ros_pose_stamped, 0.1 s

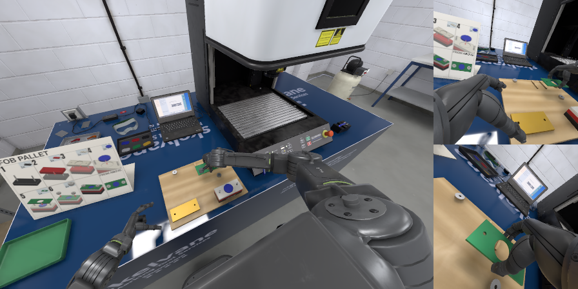R 536 -186 85, 1 0 -100, 100 0 1, 53, tips 12 7 105, 20 73 105, 5 72 105, -8 34 48, -18 34 43. L 389 102 127, 11 -78 -61, -99 -14 0, 81, tips 13 11 103, 20 -89 104, 5 -89 105, -9 -34 56, -18 -32 50. Base. Head -26 47. Camera 125 -35 723, 61 -30 -73, -44 -90 0
right_pose: {position: {x: 0.5358, y: -0.1857, z: 0.0852}, orientation: {x: 0.708, y: 0.706, z: 0.002, w: 0.004}}
right_gripper: {position: 0.0530}
right_thumb: {thumb_x: 0.0123, thumb_y: 0.0069, thumb_z: 0.1047}
right_index: {index_x: 0.0196, index_y: 0.0726, index_z: 0.1052}
right_middle: {middle_x: 0.0053, middle_y: 0.0724, middle_z: 0.1053}
right_ring: {ring_x: -0.0079, ring_y: 0.0345, ring_z: 0.0477}
right_little: {little_x: -0.0180, little_y: 0.0337, little_z: 0.0433}
left_pose: {position: {x: 0.3894, y: 0.1022, z: 0.1270}, orientation: {x: 0.679, y: -0.588, z: 0.332, w: 0.289}}
left_gripper: {position: 0.0806}
left_thumb: {thumb_x: 0.0127, thumb_y: 0.0106, thumb_z: 0.1032}
left_index: {index_x: 0.0199, index_y: -0.0889, index_z: 0.1043}
left_middle: {middle_x: 0.0053, middle_y: -0.0895, middle_z: 0.1053}
left_ring: {ring_x: -0.0085, ring_y: -0.0337, ring_z: 0.0557}
left_little: {little_x: -0.0181, little_y: -0.0322, little_z: 0.0505}
base: {forward: 0.0000, left: 0.0000, turn_left: 0.000}
head: {pan: -0.453, tilt: 0.821}

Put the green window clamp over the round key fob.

right_pose: {position: {x: 0.4821, y: -0.2011, z: 0.1004}, orientation: {x: 0.708, y: 0.706, z: 0.000, w: 0.000}}
right_gripper: {position: 0.0383}
right_thumb: {thumb_x: 0.0129, thumb_y: 0.0253, thumb_z: 0.1026}
right_index: {index_x: 0.0195, index_y: 0.0637, index_z: 0.1045}
right_middle: {middle_x: 0.0051, middle_y: 0.0624, middle_z: 0.1039}
right_ring: {ring_x: -0.0089, ring_y: 0.0355, ring_z: 0.0467}
right_little: {little_x: -0.0180, little_y: 0.0347, little_z: 0.0433}
left_pose: {position: {x: 0.3896, y: 0.1024, z: 0.1269}, orientation: {x: 0.679, y: -0.588, z: 0.332, w: 0.288}}
left_thumb: {thumb_x: 0.0126, thumb_y: 0.0103, thumb_z: 0.1033}
left_ring: {ring_x: -0.0086, ring_y: -0.0339, ring_z: 0.0556}
left_little: {little_x: -0.0174, little_y: -0.0322, little_z: 0.0511}
base: {forward: 0.0001, left: 0.0000, turn_left: 0.000}
